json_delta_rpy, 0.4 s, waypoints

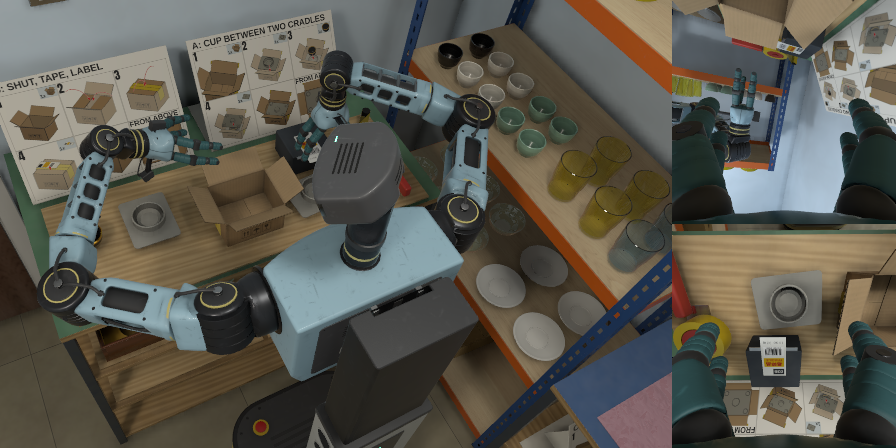R 480 -188 210, 0 0 -100, 0 100 0, 112, tips 19 -66 131, 19 66 131, -19 66 131, -19 -66 131. L 544 105 277, 11 -92 -38, 96 19 -18, 112, tips 19 66 131, 19 -66 131, -19 -66 131, -19 66 131. Base. Camera -367 389 1278, 47 -37 -80, -47 -87 12

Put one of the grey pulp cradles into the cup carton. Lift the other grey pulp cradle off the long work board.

{"right": {"position": {"x": -0.1, "y": 0.1, "z": 0.0}, "thumb": {"thumb_x": 0.0, "thumb_y": 0.2, "thumb_z": 0.1}, "index": {"index_x": 0.0, "index_y": -0.3, "index_z": 0.1}, "middle": {"middle_x": 0.0, "middle_y": -0.4, "middle_z": 0.1}, "ring": {"ring_x": 0.0, "ring_y": 0.3, "ring_z": 0.1}}, "left": {"position": {"x": 8.9, "y": 82.9, "z": -76.6}, "rotation": {"roll": 48.0, "pitch": 1.9, "yaw": -14.7}, "index": {"index_x": 0.0, "index_y": -0.1, "index_z": 0.0}, "middle": {"middle_x": 0.0, "middle_y": -0.1, "middle_z": -0.1}, "ring": {"ring_x": 0.0, "ring_y": -0.1, "ring_z": 0.0}}, "base": {"forward": -0.1, "left": 0.1, "turn_left": 0.0}}
